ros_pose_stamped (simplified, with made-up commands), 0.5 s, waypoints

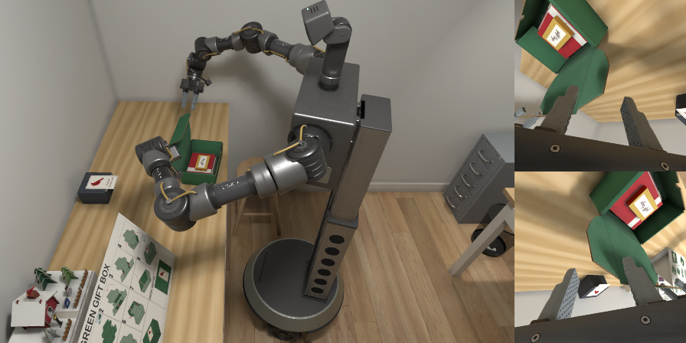R 661 -289 1020, 3 63 -78, -90 35 25, 55. L 597 85 1018, 23 -58 -78, 73 63 -25, 54. Base. Camera 69 969 1976, 13 -69 -71, -97 -24 5
right_pose: {position: {x: 0.6607, y: -0.2887, z: 1.0196}, orientation: {x: -0.498, y: 0.801, z: 0.273, w: 0.190}}
right_gripper: {position: 0.0550}
left_pose: {position: {x: 0.5971, y: 0.0846, z: 1.0182}, orientation: {x: 0.357, y: 0.873, z: -0.240, w: 0.232}}
left_gripper: {position: 0.0536}
base: {forward: 0.0000, left: 0.0000, turn_left: 0.000}

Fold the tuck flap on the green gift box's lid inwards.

right_pose: {position: {x: 0.6644, y: -0.2611, z: 0.9767}, orientation: {x: -0.497, y: 0.802, z: 0.265, w: 0.201}}
right_gripper: {position: 0.0206}
left_pose: {position: {x: 0.6171, y: 0.0461, z: 0.9743}, orientation: {x: 0.368, y: 0.866, z: -0.235, w: 0.243}}
left_gripper: {position: 0.0201}
